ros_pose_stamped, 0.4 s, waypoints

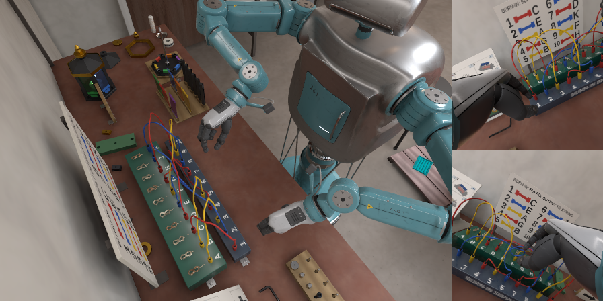R 551 -14 230, 38 23 -89, 92 -5 38, 10, tips 15 29 124, 15 64 125, 6 44 74. L 523 223 140, 19 -34 -92, -98 -4 -19, 9, tips 15 -30 124, 16 -64 125, 6 -44 74. Base. Camera 745 401 890, -28 -48 -83, -85 52 -2
right_pose: {position: {x: 0.5507, y: -0.0138, z: 0.2300}, orientation: {x: 0.691, y: 0.686, z: 0.223, w: 0.053}}
right_gripper: {position: 0.0101}
right_thumb: {thumb_x: 0.0149, thumb_y: 0.0289, thumb_z: 0.1240}
right_index: {index_x: 0.0154, index_y: 0.0640, index_z: 0.1253}
right_middle: {middle_x: 0.0064, middle_y: 0.0441, middle_z: 0.0743}
left_pose: {position: {x: 0.5226, y: 0.2229, z: 0.1401}, orientation: {x: 0.696, y: -0.691, z: 0.189, w: 0.053}}
left_gripper: {position: 0.0091}
left_thumb: {thumb_x: 0.0154, thumb_y: -0.0299, thumb_z: 0.1239}
left_index: {index_x: 0.0156, index_y: -0.0642, index_z: 0.1254}
left_middle: {middle_x: 0.0063, middle_y: -0.0438, middle_z: 0.0744}
base: {forward: 0.0000, left: 0.0000, turn_left: 0.000}

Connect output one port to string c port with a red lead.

right_pose: {position: {x: 0.4929, y: -0.0847, z: 0.2237}, orientation: {x: 0.699, y: 0.692, z: 0.176, w: 0.039}}
right_gripper: {position: 0.0100}
right_thumb: {thumb_x: 0.0147, thumb_y: 0.0284, thumb_z: 0.1240}
right_index: {index_x: 0.0155, index_y: 0.0645, index_z: 0.1252}
right_middle: {middle_x: 0.0063, middle_y: 0.0439, middle_z: 0.0741}
left_pose: {position: {x: 0.5022, y: 0.2179, z: 0.1673}, orientation: {x: 0.687, y: -0.700, z: 0.194, w: 0.022}}
left_thumb: {thumb_x: 0.0156, thumb_y: -0.0306, thumb_z: 0.1239}
left_index: {index_x: 0.0154, index_y: -0.0640, index_z: 0.1254}
left_middle: {middle_x: 0.0061, middle_y: -0.0435, middle_z: 0.0741}
